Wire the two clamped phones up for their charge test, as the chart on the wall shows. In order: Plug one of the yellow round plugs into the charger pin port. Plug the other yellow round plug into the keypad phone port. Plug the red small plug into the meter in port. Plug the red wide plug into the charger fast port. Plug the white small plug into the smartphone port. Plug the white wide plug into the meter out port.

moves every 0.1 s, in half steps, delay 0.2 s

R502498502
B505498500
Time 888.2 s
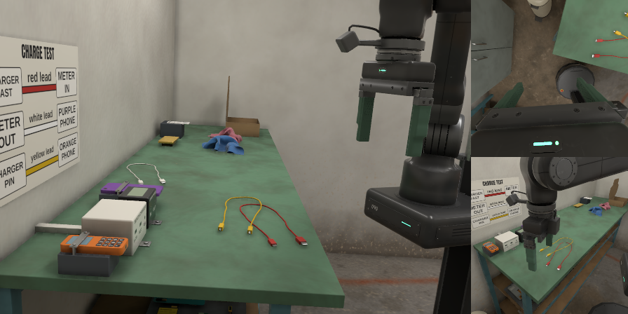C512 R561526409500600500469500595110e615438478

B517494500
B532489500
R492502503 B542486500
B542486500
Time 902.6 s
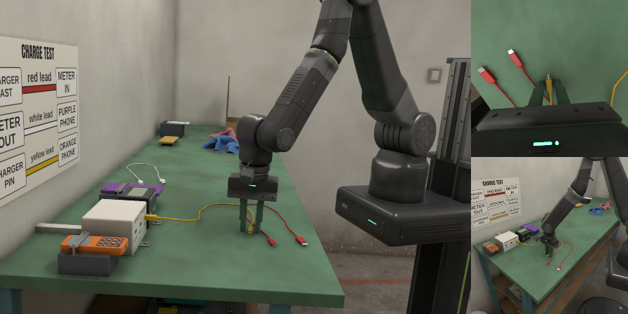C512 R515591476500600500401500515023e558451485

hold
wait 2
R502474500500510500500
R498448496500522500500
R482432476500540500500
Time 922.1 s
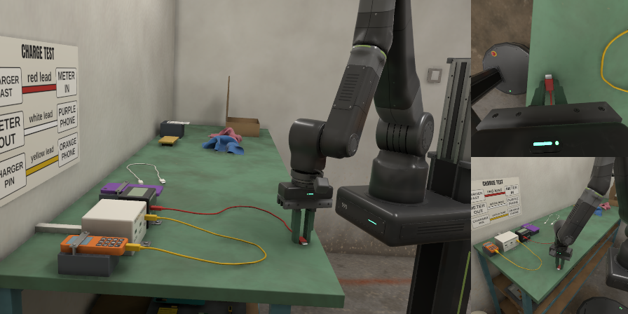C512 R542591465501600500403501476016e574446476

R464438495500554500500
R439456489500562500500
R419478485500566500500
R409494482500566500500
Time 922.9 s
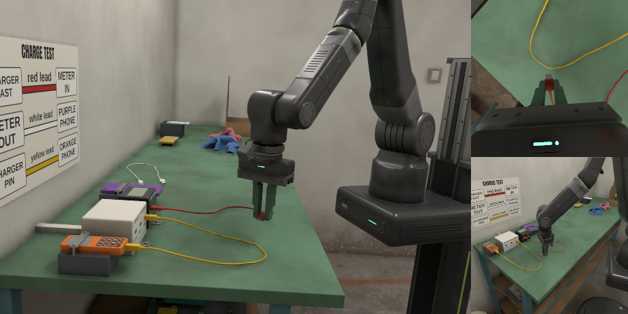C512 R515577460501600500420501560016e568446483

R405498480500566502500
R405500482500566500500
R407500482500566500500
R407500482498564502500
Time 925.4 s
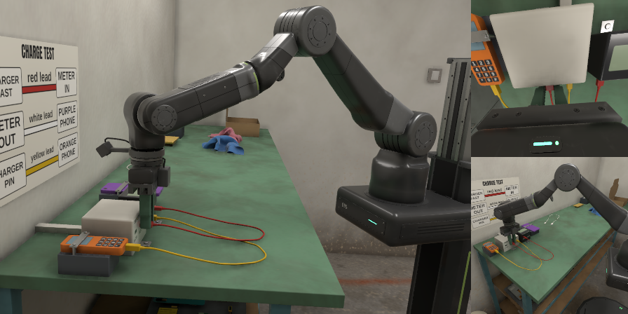C512 R460581451502600501502499600016e536478477

hold
R492498501
R498498502
R502498500
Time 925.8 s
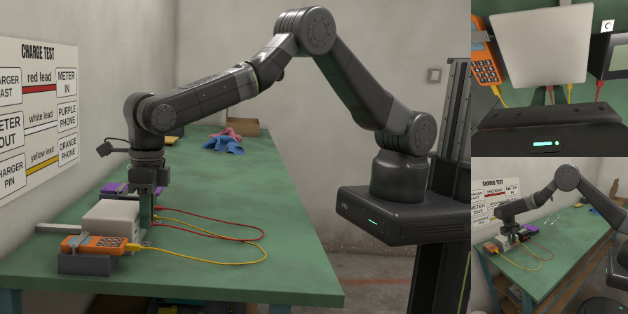C512 R460581451502600500503500600016e536479477

R506498501
R506498503500500502500
hold
hold
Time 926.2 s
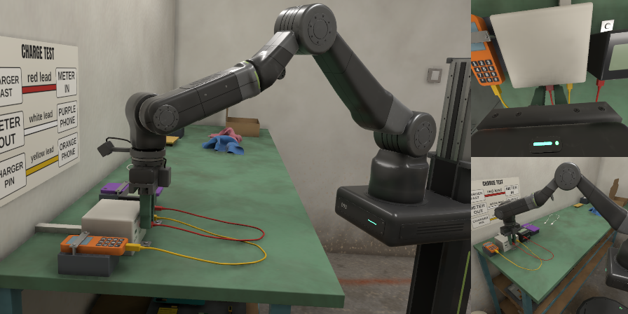C512 R460581451500600500503500600016e537477477

R504498502500500498510
R504498502500500498509
hold
hold
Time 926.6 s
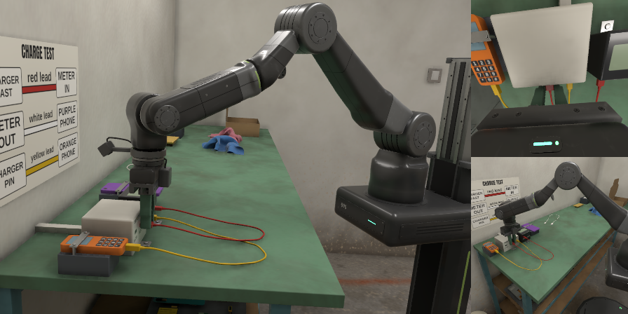C512 R460581451500600500503500600016e537477477

hold
hold
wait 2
R502474500
R502448502
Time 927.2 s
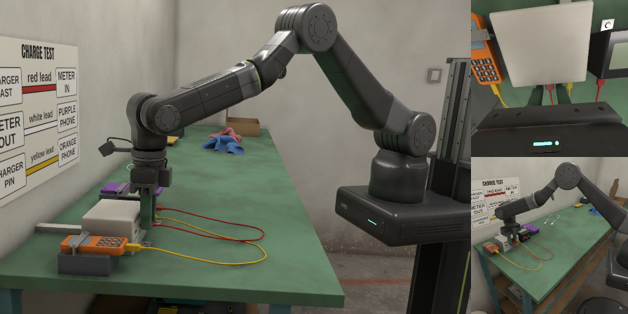C512 R460581451501600500503500600025e537477477

R501426506500498502500
R498424520500492500500
R491442557500472500500
R483472597500452500500
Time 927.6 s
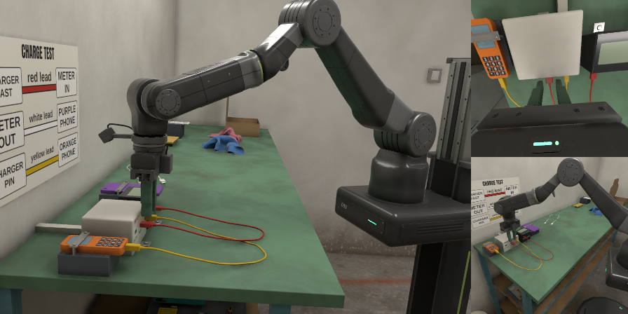C512 R460572452500600500502500600025e539472479

R479494621500440500500
R479500625500436500500
R479502625500436500500
R479502625500436500500
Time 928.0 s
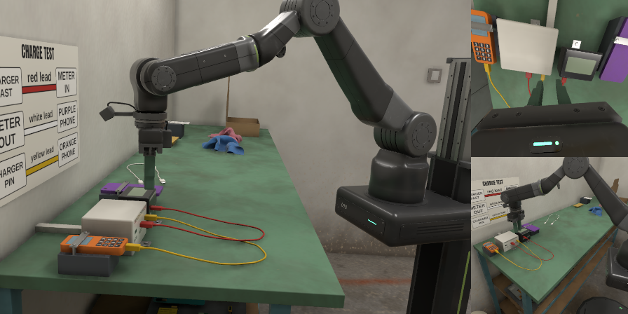C512 R457565469500600500472500596025e539467488

R481502625500438500500
R481502623502438502500
R479502623502436502500
R479504623502436500500
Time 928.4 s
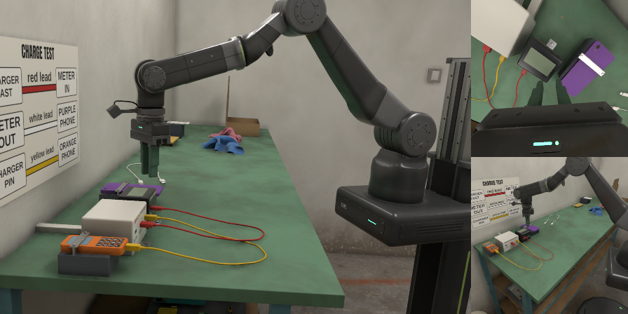C512 R452565495501600499432501573025e535466501

R479504625500436500500
R479502623500436500500
R481502623500438502500
R481504623502438502500
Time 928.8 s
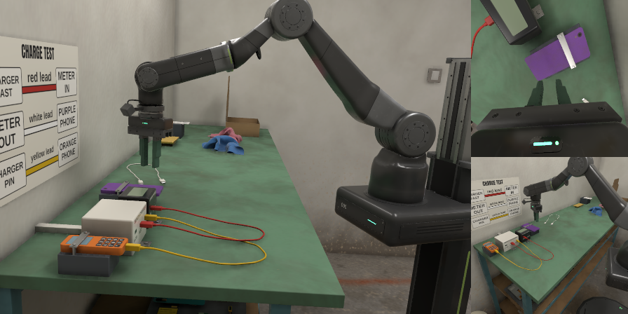C512 R447566522501600499406501535025e531468514

R477506622502436500500
R474510616502440500500
R466530589500452500500
R458546561500468502500
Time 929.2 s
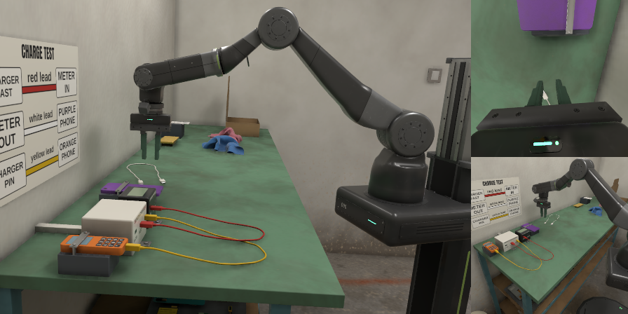C512 R443567548501600500401500489025e526474528

R463548529500484502500
R475534510
R488516499502498500500
hold
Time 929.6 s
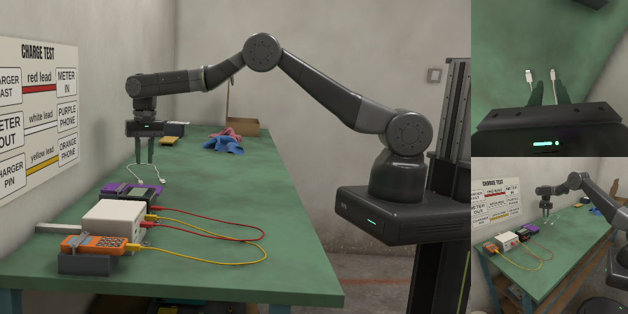C512 R434577563500600499407500464025e518491536

hold
hold
hold
hold
